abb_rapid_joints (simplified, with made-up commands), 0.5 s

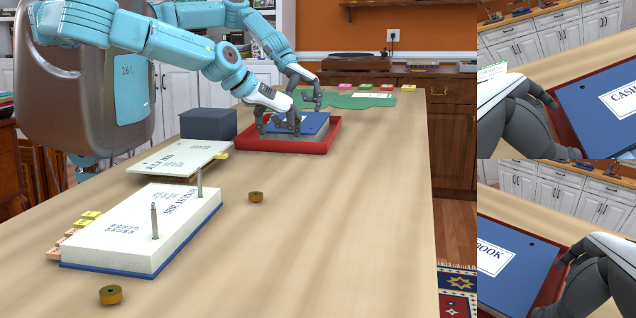R joints 104 47 -112 101 60 -32 84, 590 -148 49, 0 47 -88, 100 -2 -1, 43, tips 15 7 124, 15 87 125, 6 43 74. L joints 107 46 -116 100 62 -29 83, 595 145 53, 0 -47 -88, -100 1 0, 43, tips 15 -7 124, 15 -87 125, 6 -43 74. Torso joints 253. Base. Camera 834 -1271 309, -28 92 -27, 96 29 -2
T_ROB_R: MoveAbsJ [104.5,47.3,-112.4,101.1,59.5,-31.8,84.0], v10, fine, tool0;
T_ROB_R: g_MoveTo 43.4;
T_ROB_R: Set_thumb [14.8,6.7,124.0];
T_ROB_R: Set_index [15.2,86.8,125.4];
T_ROB_R: Set_middle [6.1,43.4,73.9];
T_ROB_L: MoveAbsJ [107.1,46.1,-115.7,99.8,61.6,-28.8,82.6], v10, fine, tool0;
T_ROB_L: g_MoveTo 43.2;
T_ROB_L: Set_thumb [15.0,-6.8,124.0];
T_ROB_L: Set_index [15.4,-86.7,125.2];
T_ROB_L: Set_middle [6.2,-43.4,73.6];
Set_torso [253.3];
Set_base [0.0,0.0,0.0];

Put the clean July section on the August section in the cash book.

T_ROB_R: MoveAbsJ [113.0,48.6,-112.8,103.1,70.6,-35.7,78.0], v150, fine, tool0;
T_ROB_R: g_MoveTo 41.5;
T_ROB_R: Set_thumb [14.7,7.4,124.0];
T_ROB_R: Set_index [15.1,86.3,125.4];
T_ROB_R: Set_middle [6.1,43.3,74.5];
T_ROB_L: MoveAbsJ [115.9,47.3,-116.6,102.0,73.1,-32.3,76.0], v150, fine, tool0;
T_ROB_L: g_MoveTo 41.6;
T_ROB_L: Set_thumb [14.8,-7.4,124.0];
T_ROB_L: Set_index [15.3,-86.4,125.2];
T_ROB_L: Set_middle [6.3,-43.4,73.8];
Set_base [0.0,-0.2,0.0];
